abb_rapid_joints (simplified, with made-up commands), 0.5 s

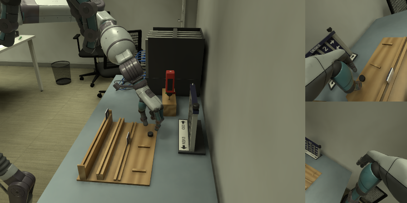R joints 16 124 23 119 102 -57 45, 605 -339 1340, 0 0 -100, 100 0 0, 119, tips 21 -14 152, 30 130 154, 6 130 155. L joints 108 49 -115 103 52 -34 46, 727 160 845, 0 0 -100, -86 51 0, 22, tips 21 -29 153, 22 -87 155, 9 -54 93. Torso joints 491. Base. Camera 808 -720 1433, -7 88 -47, 100 8 0
T_ROB_R: MoveAbsJ [15.6,124.1,23.1,119.1,101.5,-57.5,44.9], v10, fine, tool0;
T_ROB_R: g_MoveTo 119.0;
T_ROB_R: Set_thumb [21.3,-13.6,151.9];
T_ROB_R: Set_index [29.9,129.6,153.6];
T_ROB_R: Set_middle [5.8,130.3,154.5];
T_ROB_L: MoveAbsJ [108.4,48.8,-114.7,103.5,52.0,-33.8,46.3], v10, fine, tool0;
T_ROB_L: g_MoveTo 21.6;
T_ROB_L: Set_thumb [21.2,-28.7,153.2];
T_ROB_L: Set_index [22.2,-87.4,155.2];
T_ROB_L: Set_middle [8.8,-54.0,92.9];
Set_torso [490.6];
Set_base [0.0,0.0,0.0];

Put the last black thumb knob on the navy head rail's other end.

T_ROB_R: MoveAbsJ [15.7,124.1,23.1,119.2,101.5,-57.5,44.9], v10, fine, tool0;
T_ROB_R: Set_thumb [21.2,-13.5,151.9];
T_ROB_R: Set_index [30.0,129.5,153.6];
T_ROB_R: Set_middle [5.7,130.2,154.5];
T_ROB_L: MoveAbsJ [104.5,47.8,-113.5,102.0,47.8,-33.1,48.4], v80, fine, tool0;
T_ROB_L: g_MoveTo 21.2;
T_ROB_L: Set_thumb [21.4,-28.9,153.2];
T_ROB_L: Set_index [22.2,-87.7,155.2];
T_ROB_L: Set_middle [8.8,-54.4,92.7];
Set_base [0.1,0.0,0.0];
